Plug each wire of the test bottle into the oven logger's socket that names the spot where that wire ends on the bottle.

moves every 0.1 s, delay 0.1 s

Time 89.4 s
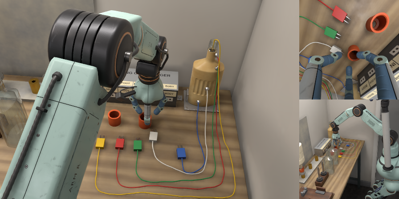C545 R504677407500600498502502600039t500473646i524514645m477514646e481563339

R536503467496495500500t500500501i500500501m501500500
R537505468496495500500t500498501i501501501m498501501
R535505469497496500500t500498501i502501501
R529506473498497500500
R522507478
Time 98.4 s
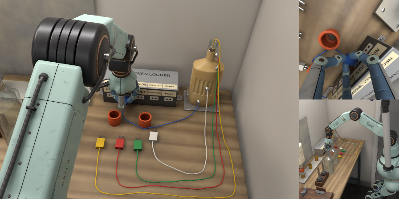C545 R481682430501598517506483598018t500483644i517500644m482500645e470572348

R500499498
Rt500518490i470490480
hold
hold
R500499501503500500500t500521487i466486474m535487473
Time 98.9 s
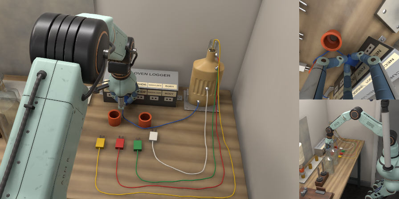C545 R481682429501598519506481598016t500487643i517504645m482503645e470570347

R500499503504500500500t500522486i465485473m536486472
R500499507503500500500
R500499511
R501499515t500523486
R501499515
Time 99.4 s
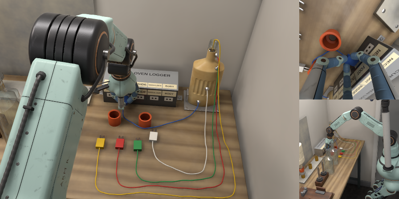C545 R481682430501598522506478597016t500487643i517503645m482502645e470570347

R500498517
R500499520
R500499521
hold
R500501510t500531483i465493475
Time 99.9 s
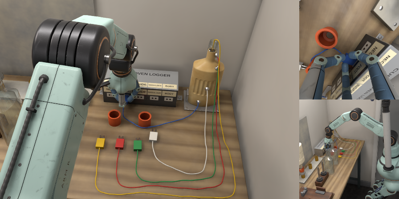C545 R481681432501598519506481598020t500480645i517496643m483496644e470573348

R499505500
R499505494
R499505491
R499505494
Ri465487472m536487472
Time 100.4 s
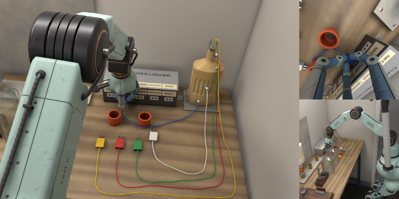C545 R481681430501597523506477597012t500492641i516502645m483502645e470568346

Rt500518488
hold
Ri466485473m536486472
Rt500510494i475490482m528491482
R500505500t500493502i493500496m509502496
Rt500481505i508508501m494510501
Rt500479506i511510502m492512502
Rt500481505i512511503m490511503
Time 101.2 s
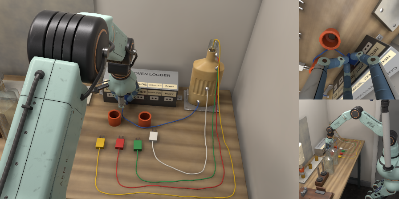C545 R481681430501597523506477597016t500487643i516504644m483504644e470568346

Rt500493502i506508502m493509502
R500500500t500497500i500504500m498503500
R500499499t500501500i498501500m501500500
R501493498
R503487494499500500500t500502500i499499500
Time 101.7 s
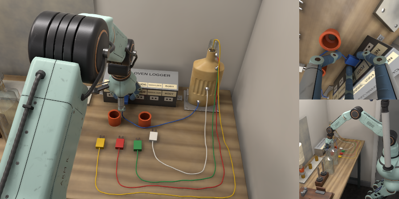C545 R481682429501597523506477597043t500470647i525515647m475515647e470569346

R510484485496500500500
R518486475493501500500
R526492469489501500500
R533498464486501501500
R535502463486502501500
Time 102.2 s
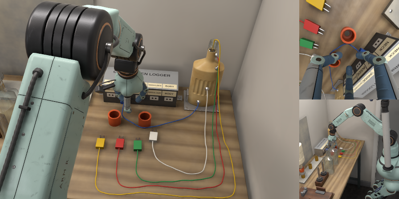C545 R490675417501599510507490599041t500472647i524514647m475514647e475562340

R534505464487502500500
R530509468489501500500
R524512475493500500500
R515511484496500500500
R507509491
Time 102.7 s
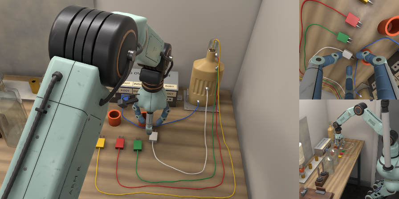C545 R504679400499600493509507599041t500472647i524514647m475514647e481563339

R502506496
R500504498
hold
hold
hold
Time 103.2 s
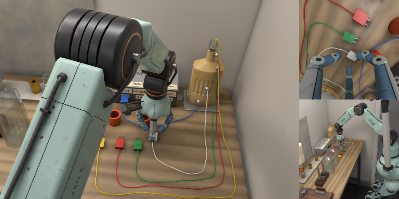C545 R506682397499600491509509599041t500472647i524514647m475514647e483564339

R500504498
R499509496
R499515497500501499500
R500519498
R500516499
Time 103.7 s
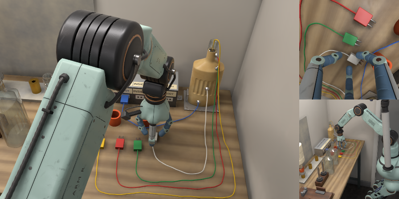C545 R506688396500600491510509599041t500472647i524514647m475514647e483567341

R500510500t500501500m501499500
R500505500t500507497i492495497m508495497
R500503500501500500500t500514495i484491493m517491493
R500503499503500500500t500520491i476487487m524486487
R500501499505500500500t500521490i474486484m526485484
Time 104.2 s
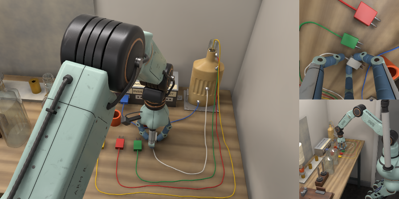C545 R506691396500600493510507599024t500481644i518509644m482509644e483568342

R500501498507500500500t500516491i473488484m527487483
R500502499508500500500t500513494
R500501499506500500500
Rt500513493i473489484
Rt500513493m527489484
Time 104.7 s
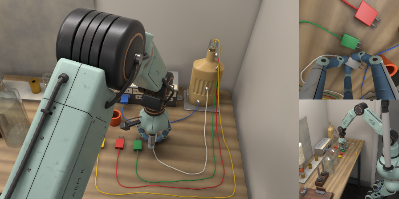C545 R506691395500600504510496599016t500489642i517505643m483505643e483564339

hold
R500502500t500514492m528489483
Ri472489483
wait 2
R500497501
R501492502
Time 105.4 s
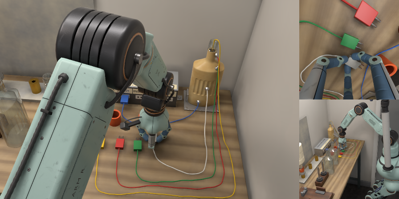C545 R506691395500600504510496599016t500489642i517505644m483505644e483563338

R503483506499500500500
R507477511
R514481519497499499500
R520489527495499499500
R520497535494499499500
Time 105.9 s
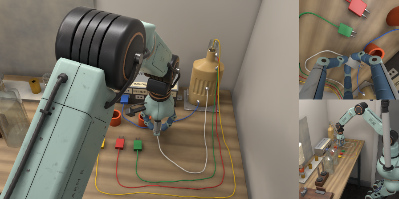C545 R511682402501600500509500600016t500489642i517505644m483505644e484563338

R517502539495498499500
R511504536496499500500
R506504530498500500500
R503503521
R501501514
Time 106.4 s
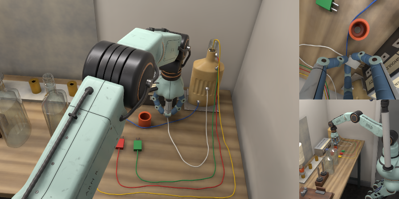C545 R518683420501600492507508599016t500489642i517505644m483505644e488587350

R500500508
R500500504
hold
hold
hold
R501500501t500514492
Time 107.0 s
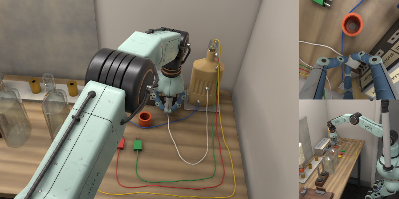C545 R518683422501600493507507599016t500489642i517505644m483505644e488589351

R501500503
R500499504
R500499505m529488482
R500500505
R500501505
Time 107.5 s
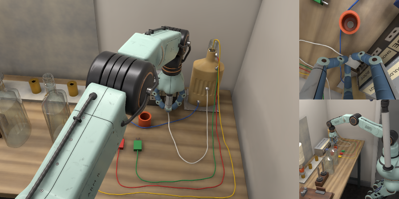C545 R518683424501600493507507599016t500489642i517505644m483505644e488592352

R500500504t500515492
R500500505i471489482
R500500506t500516491
R500500506
R500500505
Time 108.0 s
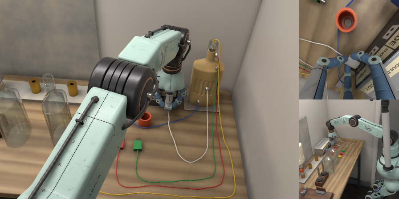C545 R519683426501600493507507600016t500488643i517503644m483504644e488596353

hold
hold
R500500504507500500500
R499499504514500500500
R499498503517500501500
R499498504516500501500
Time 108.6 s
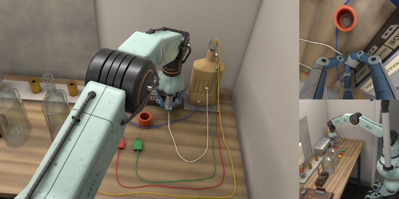C545 R519683426501600506506494600016t500487643i517502644m482503645e488583348

R500498508511500500500t500518490m530490481
R500498512
R500497515
R500498518
R500499517
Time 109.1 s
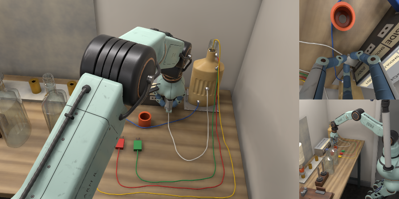C545 R519682428501598517506483598017t500486643i517501644m483502645e488580347

R500499518
R500499519
hold
R500501509t500525487i470496482
R500502501
